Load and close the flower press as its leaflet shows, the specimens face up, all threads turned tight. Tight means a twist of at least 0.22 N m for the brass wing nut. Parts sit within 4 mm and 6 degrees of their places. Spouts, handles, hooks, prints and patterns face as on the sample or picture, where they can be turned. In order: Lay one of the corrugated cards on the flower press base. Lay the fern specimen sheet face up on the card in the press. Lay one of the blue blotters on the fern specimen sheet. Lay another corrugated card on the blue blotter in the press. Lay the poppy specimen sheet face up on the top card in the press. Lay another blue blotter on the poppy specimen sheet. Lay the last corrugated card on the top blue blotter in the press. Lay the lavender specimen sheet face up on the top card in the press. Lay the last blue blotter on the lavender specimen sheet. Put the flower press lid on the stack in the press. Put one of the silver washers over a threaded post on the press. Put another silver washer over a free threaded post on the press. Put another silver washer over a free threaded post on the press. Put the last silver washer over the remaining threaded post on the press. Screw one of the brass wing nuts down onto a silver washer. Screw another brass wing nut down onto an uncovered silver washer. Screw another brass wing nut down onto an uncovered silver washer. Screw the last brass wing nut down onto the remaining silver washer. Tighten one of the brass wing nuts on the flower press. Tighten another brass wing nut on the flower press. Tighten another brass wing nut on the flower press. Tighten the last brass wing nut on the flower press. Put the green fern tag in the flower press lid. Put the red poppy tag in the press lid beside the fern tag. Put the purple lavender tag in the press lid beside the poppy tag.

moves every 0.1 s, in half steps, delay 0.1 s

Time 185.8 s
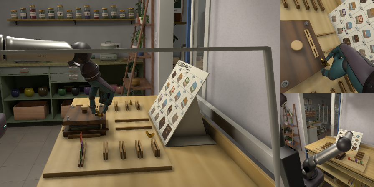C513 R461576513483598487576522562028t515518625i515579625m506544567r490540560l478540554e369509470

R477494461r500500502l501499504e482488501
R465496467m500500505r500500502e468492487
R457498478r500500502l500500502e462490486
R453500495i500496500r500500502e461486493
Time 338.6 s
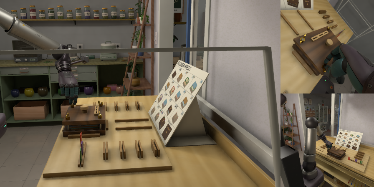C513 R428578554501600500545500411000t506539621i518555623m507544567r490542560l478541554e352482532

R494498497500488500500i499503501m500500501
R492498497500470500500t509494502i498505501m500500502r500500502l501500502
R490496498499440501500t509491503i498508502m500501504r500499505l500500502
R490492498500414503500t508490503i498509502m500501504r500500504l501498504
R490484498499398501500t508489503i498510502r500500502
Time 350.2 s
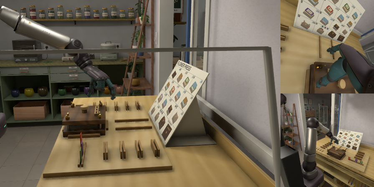C513 R458572558500600500594500466091t515493624i524599626m506599625r491540566l479539559e356483535

R495496428500490500500t500512500i500490499m500488500
R492496399500488500500t500511500i500490500m500488501
R492496375500486500500t500512500i500488500m500488500
R490496363500484500500t500512500i500488500m500488500
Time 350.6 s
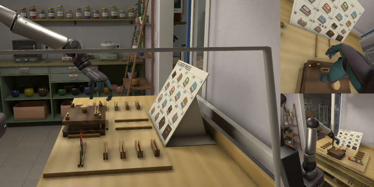C513 R458572546499600500596500471059t515510625i523585625m507583626r491540566l479539559e352482530

R491494354501482499500t500510500i500488500m500487500
R491494351501482499500t500509500i500488500m500488500
R492496350500480500500t500510500i500488500m500494500
R491500351499480499500t500509500i500494500m500494500
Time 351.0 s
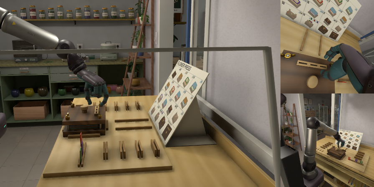C513 R457571523499600501598501480031t515522625i524569626m507568626r491540566l479539559e350481523

R491506351499480499500t500505500i500496500
R491512351499482499500t500502499m500498499
R491520351500482500500t501510497i499494499m499495498r500501498l500500499
R489526353500482500500t500501500i500499500m500499500r499500500l501500500
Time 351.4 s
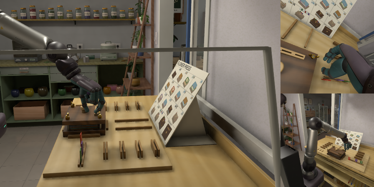C513 R456573499499600500600501491018t515530624i523563626m506564625r491540566l479539559e352482515

R489528353500480500500i500501500m500500501l500500501
R491530354499480499500r500500501l500500501
R491530357499482499500m500501500
R490530365500484497500
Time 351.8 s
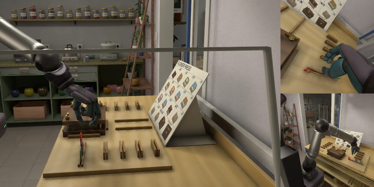C513 R456578475499600500600501502017t515531624i523563625m506563625r490540566l479539560e357486502

R490530385501486499500
R492528411500488500500
R494524445
R496516470499496499500
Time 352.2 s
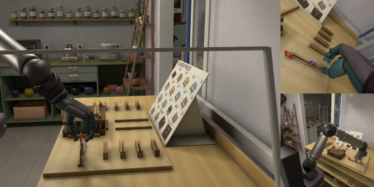C513 R455583457499600501600501509017t515530625i523563625m506563625r490540566l479539560e361491490

hold
hold
R497500500
hold
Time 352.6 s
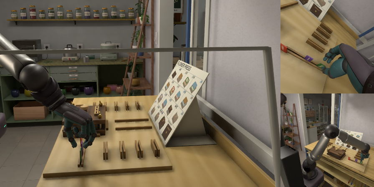C513 R455584454500600500599500510017t515530625i523563625m506563625r490540566l479539560e361492489

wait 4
R497498503
hold
hold
hold
R499512501
R501526501
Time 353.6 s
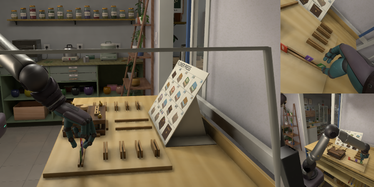C513 R455585455500600500599500510017t515530625i523563625m506563625r490540566l479539560e361492489

R500532500
R500528500
R499516501
R497508503
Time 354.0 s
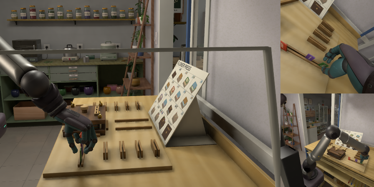C513 R455590455500600500599500510017t515530625i523563625m506563625r490540566l479539560e362494487

hold
hold
hold
Rt500506500i500495500m500495500
hold
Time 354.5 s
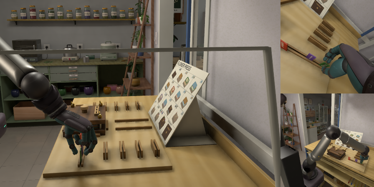C513 R455590455500600500599500510015t515531625i523562626m506562625r490540566l479539560e362494487

Rt500506500i500495500m500495500
Rt500505500i500495500m500495500
Rt500505500i500495500m500495500
Rt500505500i500494500m500495500
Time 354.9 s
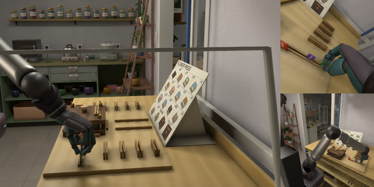C513 R455590455500600500599500510001t515538625i523556626m506555625r490540566l479539560e362494487

Rt500503500i500497500m500499500
Rt501507497i499497498m500498498r500500499l500500499
Rt501514494i499495497m499495497r500500497l501500497
Rt502518492i498493496m499492495
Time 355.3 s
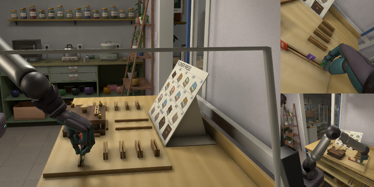C513 R455590455500600500599500510000t515540624i524554625m506554625r490540565l479539559e362494487

Rt502516494m499492496r500500497l501501497
R497492500i498491497r500500497l501500497
R497486500r500500497l500500498
R497478500r500500497l500500498
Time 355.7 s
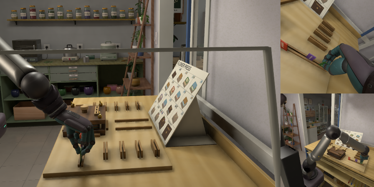C513 R455589455500600500599500510000t515541624i523554625m506554625r491540561l479539555e362493487

R499472501
R499470501i498492497r500501497l500501498
R499470501
R499476501
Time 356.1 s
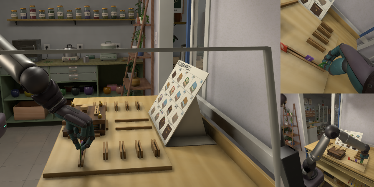C513 R455585455500600500599500510000t515541624i523554625m506554625r491541558l479540553e361492489

Rr499501499l500501498
hold
R497498500
Rr500501499
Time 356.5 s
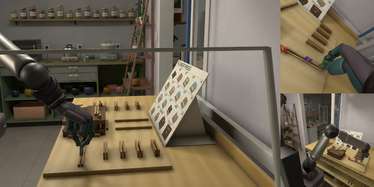C513 R455583455500600500599500510000t515541624i523554625m506554625r490542556l478541551e361492489

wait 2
R498484510
R498466524
R498438547
R498418571
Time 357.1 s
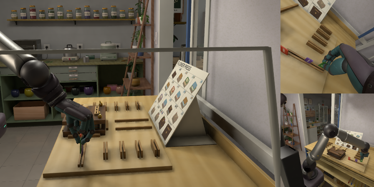C513 R455579458500600500599500510000t515541624i523554625m506554625r490542556l478541551e359490492

R499416600501500499500
R501430626
R501454649
R500476663501498499500
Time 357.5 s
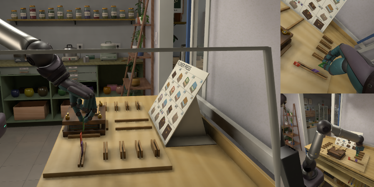C513 R455568476500600501599499510000t515541624i523554625m506554625r490542556l478541551e353484504

R499490673
R499496675504498499500
R500498677
R500500677503500497500
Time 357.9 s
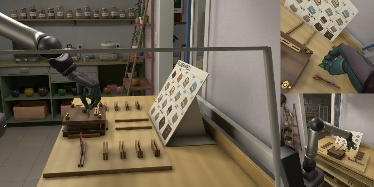C513 R455566505501600502599499511000t515541624i523554625m506554625r490542556l478541551e348481515

R500504677
R499506673
R501510657501500499500
R501514634503500497500t501516494i498491496m500493497r500501500
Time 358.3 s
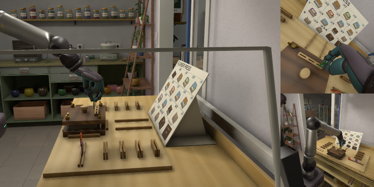C513 R455567533502600502599498511000t515541624i523554625m506554625r490542556l478541551e346481521

R501516596
R499514559
R498508530
hold
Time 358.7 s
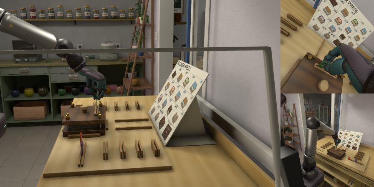C513 R455570546503600503599497511000t515541624i523553625m506554625r490543556l478541551e348481523

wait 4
R497498497
R499498496
hold
R499498496
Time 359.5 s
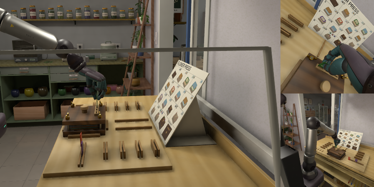C513 R455570546503600503599497511000t515541624i523553625m506554625r490543556l478541551e349481523

hold
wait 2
R497500497
R497504497500498500500
R496506498
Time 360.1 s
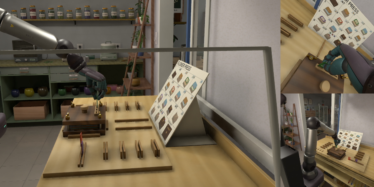C513 R455570546503600503599497511000t515541624i523553625m506554625r490543556l478541551e349481523

R496506498
R496506498
hold
R499506499
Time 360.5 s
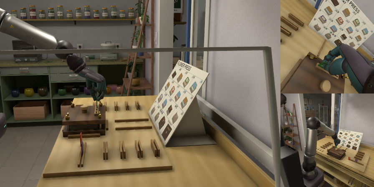C513 R455571546503600503599497512000t514541624i523553625m506554625r490543556l478541551e349481523

R499508499
R499510499
R497510497
R497510497
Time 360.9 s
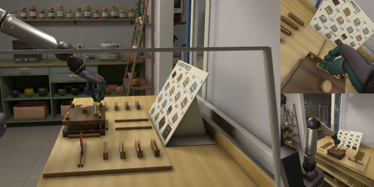C513 R455573546503600503599497512000t514541624i523553625m506554625r490543556l478541551e350481523

R499512499
hold
R499498499
R497498497
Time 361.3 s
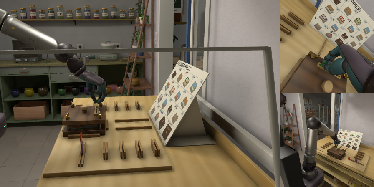C513 R455574546503600503599497512000t515541624i523553625m506554625r490543556l478541551e351481523

hold
hold
hold
hold
Rt502515494i499493497
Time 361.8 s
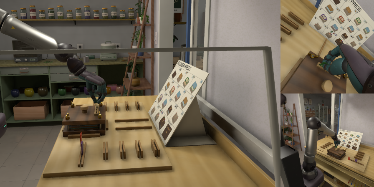C513 R455574546503600503599497512000t515541624i523553625m506554625r490543556l478541551e350481523

Rt501507498i500496499m500497499
R499498499t500499500i499500500m500501500
Rt500498500i499502500m500502500
Rt500496500i500504500m500504500
Rt500492500i500509500m500509500r500499502l500499501
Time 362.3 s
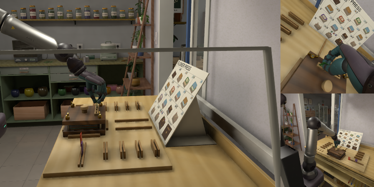C513 R455574546503600503599497512002t515538624i522555625m506556625r490543556l478541551e350481523

Rt500492500i501508500m500507500r500497504l500499503
Ri501505500r500498506l501498506
Rr500500504
Rr500500503
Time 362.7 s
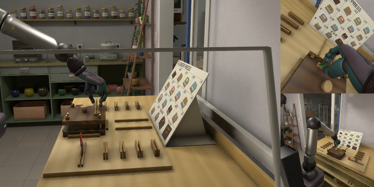C513 R455574546503600503599497512017t515531624i524563625m506563625r490540561l479539555e350481523

Rr500500502l500500502
R497492500r500500502l500500502
R497484500r500500502
R497468500r500500502l500500502
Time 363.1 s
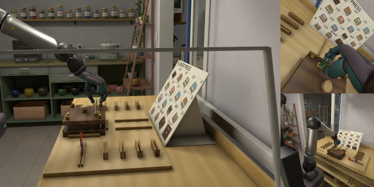C513 R455573546503600503599497512018t515530624i524563625m506563625r490541564l479539558e350481523

R497456497
R497456497
hold
hold
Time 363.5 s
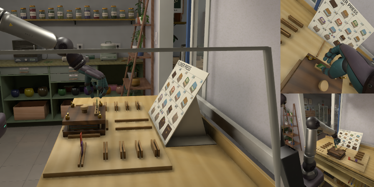C513 R455567546503600503599497512018t515530624i524563625m506563625r490541566l478539560e347481523

hold
hold
R498502486
R495506469500502500500
R489516439499504501500
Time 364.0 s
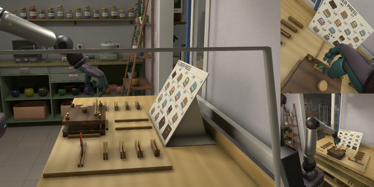C513 R455567545503600503599497512018t515530624i524563625m506563625r490541566l478539560e347481523

R485522409499506501500
R482530382499506501500
R481534364497508500500
R479538354496508501500
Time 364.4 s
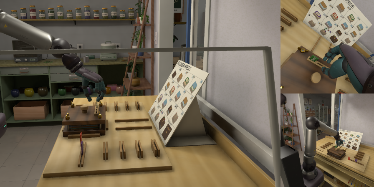C513 R453571530502600502600498509018t515530624i524563625m506563625r490541566l478539560e346480520

R478538350497508503500
R478540352497508503500
R479540357499508501500
R480538375499508501500
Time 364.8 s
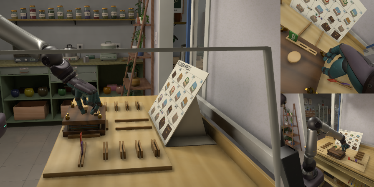C513 R451577506501600501600499505018t515530624i524563625m506563625r490541566l478539560e348481514

R484536396
R489528430499504501500
R492522460
R495512483
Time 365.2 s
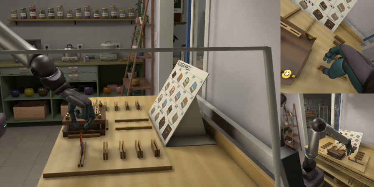C513 R449583490500600500600500501018t515530624i524563625m506563625r490541566l478539560e351483509

hold
hold
hold
hold
hold
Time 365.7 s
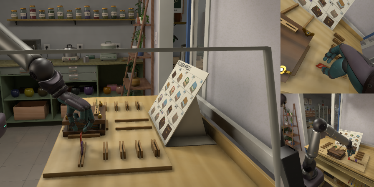C513 R448584489500600500600500501018t515530624i524563625m506563625r490541566l478539560e352483508

hold
R499500501
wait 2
R500512500499496499500
R499526499499494499500
R499532499500494500500
R499528499
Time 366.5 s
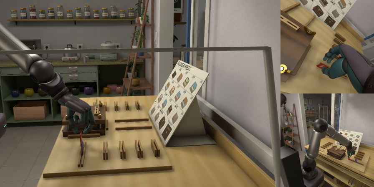C513 R449588489500600500600500503018t515530624i524563625m506563625r490541566l478539560e353484506

R500518500
hold
hold
hold
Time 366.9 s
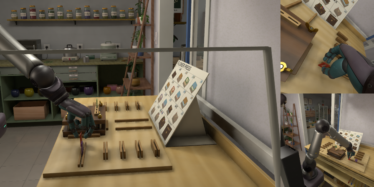C513 R449590489500600500600500504018t515530624i524563625m506563625r490541566l478539560e354484505

hold
Rt500505500i500495500m500495500
hold
Rt500505500i500495500m500495500
R497498500t500504500i500495500m500495500
Rt500504500i500495500m500495500
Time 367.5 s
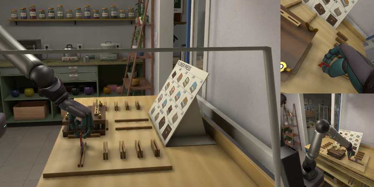C513 R449590489500600500600500504007t515535624i524558625m506558625r490541566l478539560e354484505

Rt500504500i500494500m500495500
Rt500504500i500495500m500495500
Rt500502499i499498499m500499499
Rt501509497i498496498m500497498r500500499l500500498
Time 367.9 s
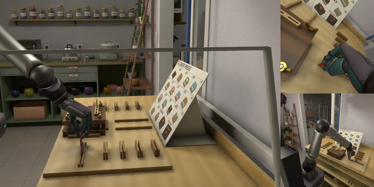C513 R449590489500600500600500504000t515537625i524553626m506553626r490541566l478539560e354484505

Rt502516494i498494497m499495496r500500497l501500497
Rt502517493i498493497m499493496
Ri498492497m499492496r500500497l501501497
Rr500500497
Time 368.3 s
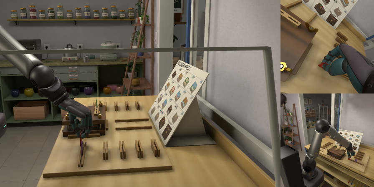C513 R449590489500600500600500504000t515540624i523553625m506553625r490541563l479539557e354484505

Rt502515494l500500498
R499494499r500500497l500500498
R499486499
R497484500r500501497l500501498
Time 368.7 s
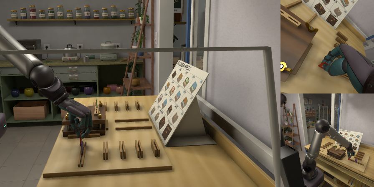C513 R449590489500600500600500504000t515540624i523553626m506553625r490541560l479540554e354484505

R497488500
hold
Rr499501498l500501498
hold
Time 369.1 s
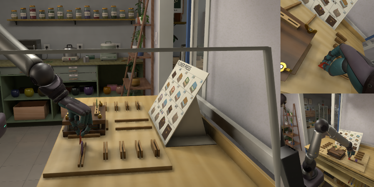C513 R449588489500600500600500504000t515540624i523553626m506553625r490542557l478541551e353484506

hold
R500490506
R500482514
R503462533500498497500
R506446552
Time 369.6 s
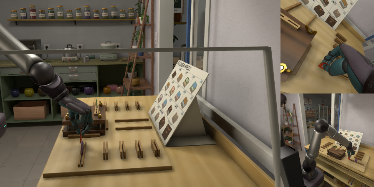C513 R449586490500600500600500504000t515540624i523553626m506553625r490542556l478541551e352483507

R511426578500496494500
R513416598500494494500
R517418614502494493500
R517432625503494494500
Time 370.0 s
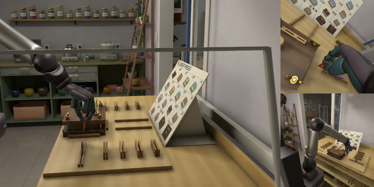C513 R451575502503600500600497507000t515540624i523553626m506553625r490542556l478541551e346481516

R520454633503494494500
R521476635502492493500
R520496622502492493500
R516508604503494494500t501515495r500501500
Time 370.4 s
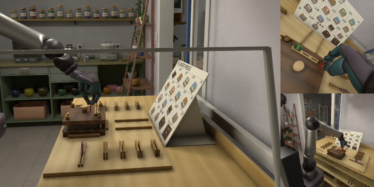C513 R454568524506600501599494510000t515540624i523553626m506553625r490542556l478541551e344480520

R511514572
R505512545503498497500
R501508521
hold
